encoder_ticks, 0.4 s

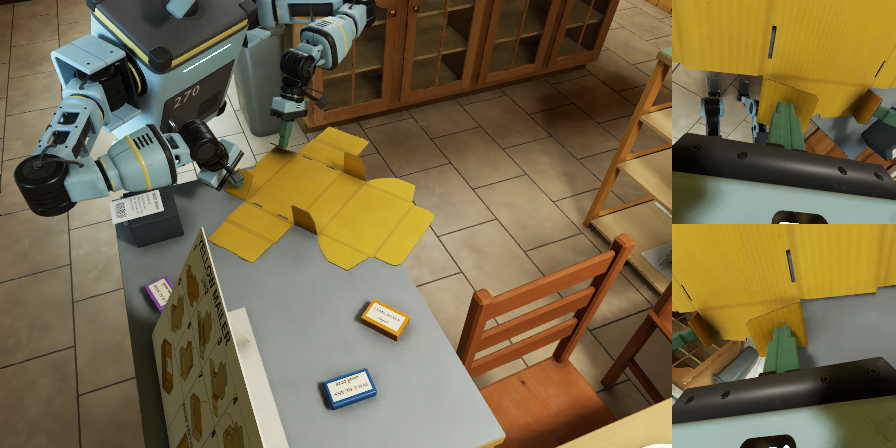R joints 114 61 -90 131 -83 66 -115, 379 -162 40, -3 42 -91, 4 -90 -42, 0. L joints 122 37 -98 129 86 -59 96, 370 34 40, 2 -42 -91, 4 -91 42, 0. Torso joints 398. Base. Camera 1179 -841 946, -41 56 -72, 81 58 -1
3344,2742,1023,3539,1108,2797,740,0,3432,2465,928,3521,3027,1381,3143,0,398,0,0,2048

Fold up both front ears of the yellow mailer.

3317,2710,1007,3535,1060,2776,769,0,3404,2431,912,3502,2978,1391,3166,0,398,0,0,2048
